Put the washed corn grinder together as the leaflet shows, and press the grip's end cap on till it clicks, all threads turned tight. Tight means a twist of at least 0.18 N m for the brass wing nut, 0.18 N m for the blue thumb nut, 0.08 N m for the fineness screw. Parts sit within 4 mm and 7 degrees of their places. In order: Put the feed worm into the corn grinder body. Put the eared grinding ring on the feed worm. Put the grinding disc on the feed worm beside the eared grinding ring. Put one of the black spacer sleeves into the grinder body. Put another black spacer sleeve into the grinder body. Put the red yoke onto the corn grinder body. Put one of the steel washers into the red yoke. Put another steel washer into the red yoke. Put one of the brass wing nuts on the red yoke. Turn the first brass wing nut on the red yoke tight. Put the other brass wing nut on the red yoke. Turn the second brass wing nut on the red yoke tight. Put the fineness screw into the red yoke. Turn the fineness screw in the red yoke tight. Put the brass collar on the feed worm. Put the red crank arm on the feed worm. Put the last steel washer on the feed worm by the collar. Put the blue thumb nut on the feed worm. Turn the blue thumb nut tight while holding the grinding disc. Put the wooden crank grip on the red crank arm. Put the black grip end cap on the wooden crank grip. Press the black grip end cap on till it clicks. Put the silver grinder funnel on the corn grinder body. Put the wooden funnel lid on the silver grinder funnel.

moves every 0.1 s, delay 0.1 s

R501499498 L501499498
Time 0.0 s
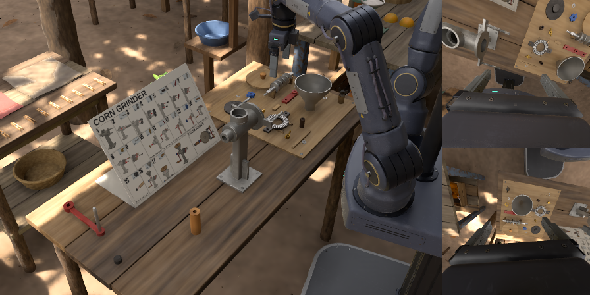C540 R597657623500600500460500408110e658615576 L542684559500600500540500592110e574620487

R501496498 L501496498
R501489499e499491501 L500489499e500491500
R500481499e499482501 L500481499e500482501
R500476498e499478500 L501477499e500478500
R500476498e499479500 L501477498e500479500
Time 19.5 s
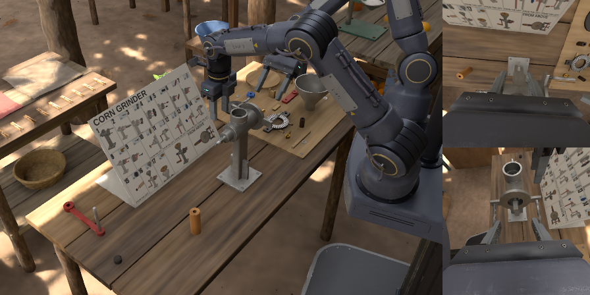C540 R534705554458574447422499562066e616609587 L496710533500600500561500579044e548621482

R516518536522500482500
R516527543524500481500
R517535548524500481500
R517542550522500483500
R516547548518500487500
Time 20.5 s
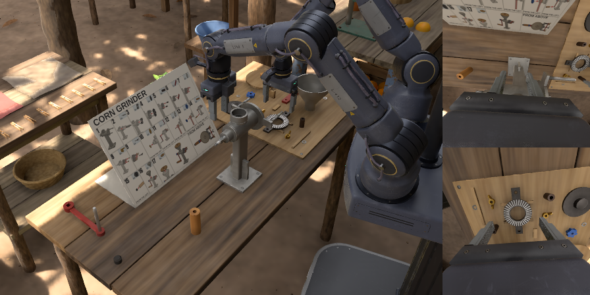C540 R549746593500600499421501562099e590620576 L496710533500600500561500579044e548621482

R501511500
hold
hold
hold
R500507500
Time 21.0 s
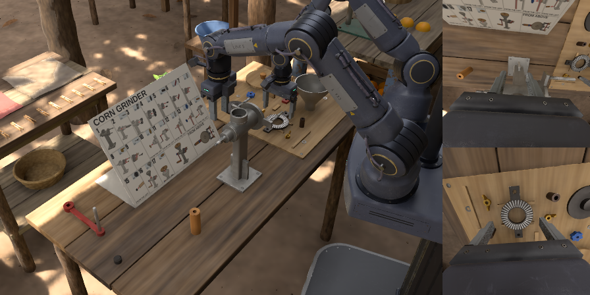C540 R549751594500600500421500562099e585625576 L496710533500600500561500579044e548621482

R500515500
R501519500
R501519500
R501516500
R500514499
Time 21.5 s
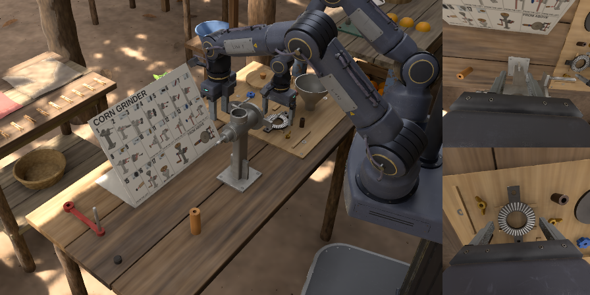C540 R549759594500600500421500562099e581630578 L496710533500600500561500579044e548621482

R500508499
hold
R501499500
R501499500500500500460
R501499500500500500460
R501499500501500500460
hold
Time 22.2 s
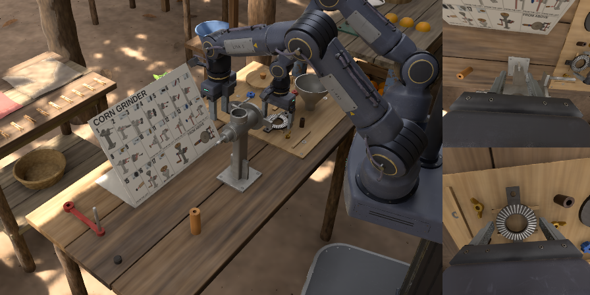C540 R548762594500600500421500562099e579633579 L496710533500600500561500579044e548621482

R501499499500499500460
R501499499500500500490
R501499499500500500490
R501499499500500500490
hold
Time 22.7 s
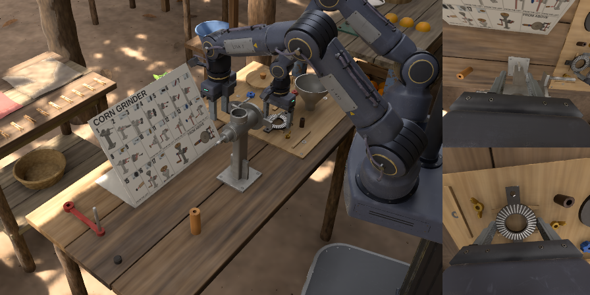C540 R549762594500600500421500562088e579633578 L496710533500600500561500579044e548621482

hold
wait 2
R500486500e508491504
R500474498498502502500e516482505
R497471493492510506500
R495475487485518509500
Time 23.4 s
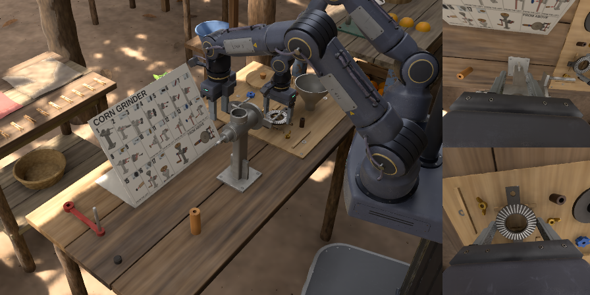C540 R548756593498600498423500564088e582629579 L496710533500600500561500579044e548620482

R493479484481521510500
R492482482479521510500
R492482480478521509500
R491481480476522508500
R491480480475520506500
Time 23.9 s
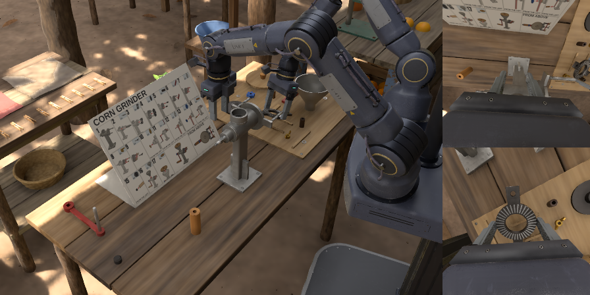C540 R544746584475591467452517586088e598625596 L496710533500600500561500579044e548620482

R492480480474519504500
R493479480474518503500
R493478480473517502500
R494478481472515501500
R494477481471514501500
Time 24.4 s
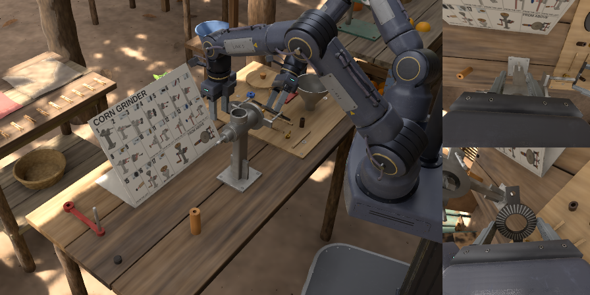C540 R540735574455567441479557580088e610630611 L496710533500600500561500579044e548620482

R495476480470512500500
R496476481470510499500e509522519
R497475481469509498500e507523517
R498474481470507497500e505523515
R499473478469505497500e502524514
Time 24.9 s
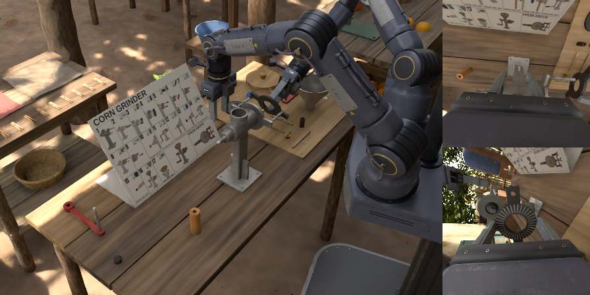C540 R537721563441526423495594535088e616643623 L496710533500600500561500579044e548621482

R500474478470504497500
R498481480477502497500
R495490484486500498500
R496496489493500500500
hold
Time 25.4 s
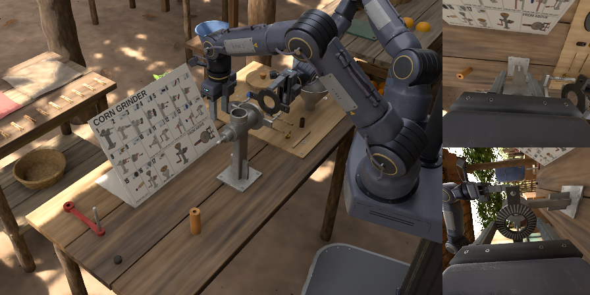C540 R535713555439500421501600500088e614652626 L496710533500600500561500579044e548620482

hold
hold
R500499498
R498499496
R497499494
R496499493
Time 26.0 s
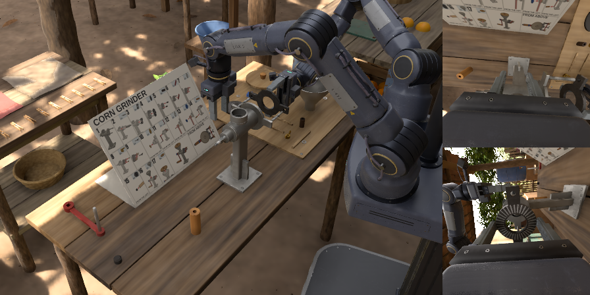C540 R534713554439500421500600500088e613653627 L496710533500600500561500579044e548620482

R496498492
R496498493
R498499495
hold
hold
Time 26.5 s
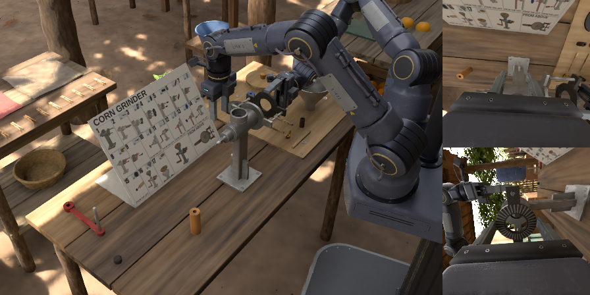C540 R532713551439500421500600500088e611654626 L496710533500600500561500579044e548620482

hold
R496499494
R491499487
R488499482
R487498481
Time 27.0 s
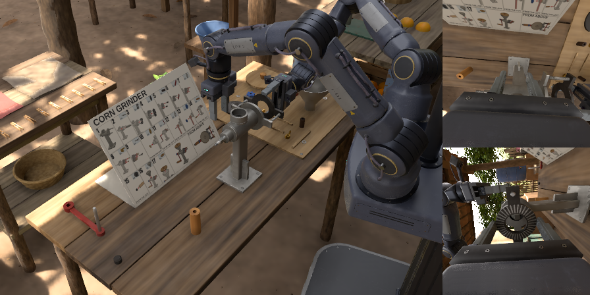C540 R530714547439500421500600500088e609655625 L496710533500600500561500579044e548620482

R486498481
R487498481
R489499484
R492499487
R496499492
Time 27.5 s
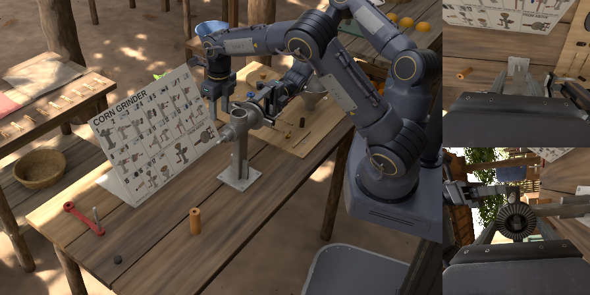C540 R522714538439500421500600500088e600660622 L496710533500600500561500579044e548620482

hold
hold
hold
R500499499500500500511
hold
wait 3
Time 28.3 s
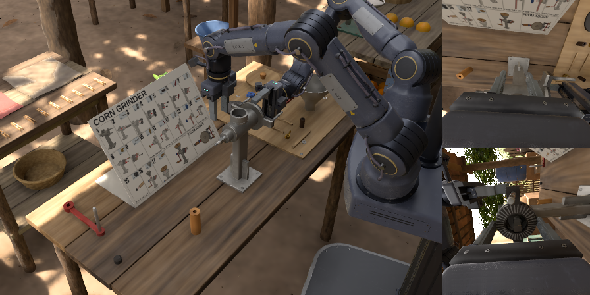C540 R522714537439500421500600500090e600660622 L496710533500600500561500579044e548620482

hold
R505500505
R513500515
R522499526
R529499534
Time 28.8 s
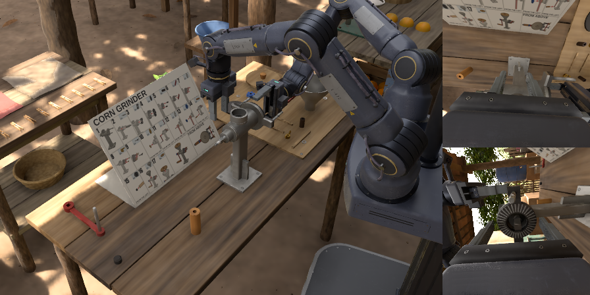C540 R524713540439500421500600500099e602658623 L496710533500600500561500579044e548621482

R529499535503500500460
R522498529507500501460
R512497529514499502460
R505496535522497503500
R500498540528496503460
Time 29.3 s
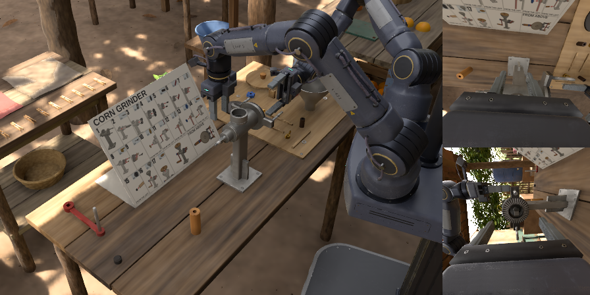C540 R536713558439507421499599510094e616647625 L496710533500600500561500579044e548621482

R497502539529495503463
R494505536529494503500
R492508535530492502500
R492510532529490501500
R492512531529488501500
